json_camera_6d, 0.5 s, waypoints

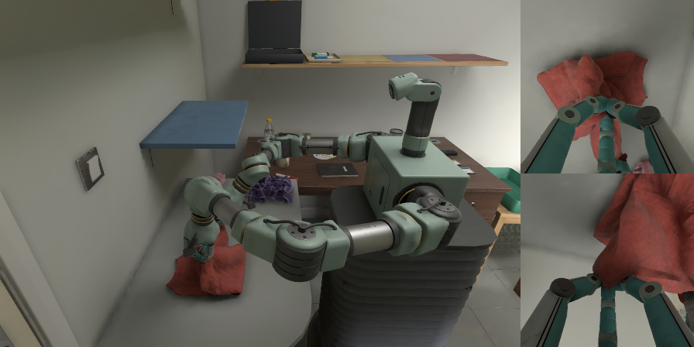R -163 161 1014, -63 75 20, -4 22 -98, 0, tips 0 -9 147, 3 8 145, -5 4 148. L -173 236 866, -15 80 58, -95 5 -31, 0, tips 0 5 147, 6 -2 148, -10 -7 148. Base. Camera 1543, -2 -88 -48
{"right": {"position": [-0.163, 0.161, 1.014], "rotation": [0.776, 0.623, 0.103, -0.045, 0.216, -0.975], "gripper": 0.000, "thumb": [0.000, -0.009, 0.147], "index": [0.003, 0.008, 0.145], "middle": [-0.005, 0.004, 0.148]}, "left": {"position": [-0.173, 0.236, 0.866], "rotation": [0.278, 0.599, -0.751, -0.948, 0.046, -0.314], "gripper": 0.000, "thumb": [0.000, 0.005, 0.147], "index": [0.006, -0.002, 0.148], "middle": [-0.010, -0.007, 0.148]}, "base": [0.000, 0.000, 0.000]}

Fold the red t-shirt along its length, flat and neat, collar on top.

{"right": {"position": [-0.162, 0.160, 1.014], "rotation": [0.775, 0.623, 0.102, -0.042, 0.213, -0.976], "gripper": 0.030, "thumb": [0.000, 0.017, 0.130], "index": [-0.021, -0.012, 0.123], "middle": [0.025, -0.014, 0.119]}, "left": {"position": [-0.172, 0.235, 0.865], "rotation": [0.279, 0.598, -0.751, -0.948, 0.048, -0.314], "gripper": 0.034, "thumb": [0.000, -0.020, 0.130], "index": [-0.025, 0.014, 0.120], "middle": [0.023, 0.014, 0.120]}, "base": [-0.002, 0.000, 0.000]}
